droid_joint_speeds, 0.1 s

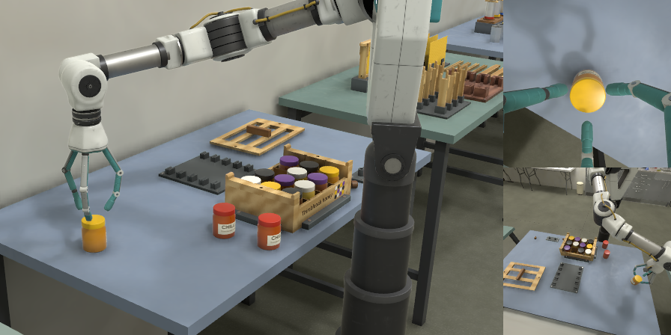R joints 67 16 -76 53 -113 83 59, 638 -42 98, 0 0 -100, -92 40 0, 55, tips 0 -34 199, 29 17 199, -30 17 200. Torso joints 482. Base. Camera 131 1383 800, 10 -92 -37, -99 -12 3

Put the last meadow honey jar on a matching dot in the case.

[-0.05, -0.04, -0.01, -0.11, -0.02, -0.08, -0.06, 0.65, 0.000, -0.014, 0.000, 0.014, 0.010, 0.000, -0.009, 0.005, -0.005, 0.000, 0.000, 0.000, 0.00]
